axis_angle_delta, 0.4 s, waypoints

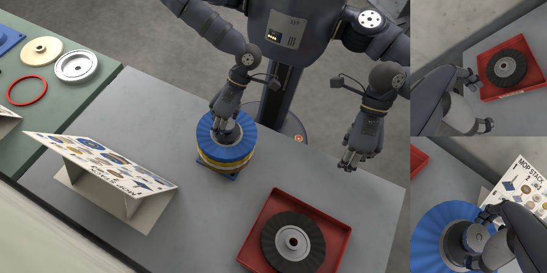R 476 -29 210, 0 0 -100, 99 -16 0, 59, tips 15 10 124, 23 84 126, 6 84 126, -10 40 66, -21 39 59. L 450 311 271, 0 0 -100, -98 -22 0, 57, tips 15 -11 124, 24 -82 125, 6 -83 126, -10 -40 66, -21 -40 59. Base. Camera 948 176 994, -44 -27 -86, -48 88 -3

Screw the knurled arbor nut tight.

right position: 0.1 -0.1 0.0; rotation: 0.00 0.01 1.00 44.1; thumb: 0.0 -0.1 0.0; index: 0.0 0.0 0.0; middle: 0.0 0.1 0.0; little: 0.0 0.0 0.0
left position: 0.0 0.0 0.0; rotation: 0.94 -0.26 0.21 0.1; thumb: 0.0 0.1 0.0; index: 0.0 0.0 0.0; middle: 0.0 -0.1 0.0; ring: 0.0 0.0 0.0; little: 0.0 0.0 0.0
base: 0.0 0.0 0.0
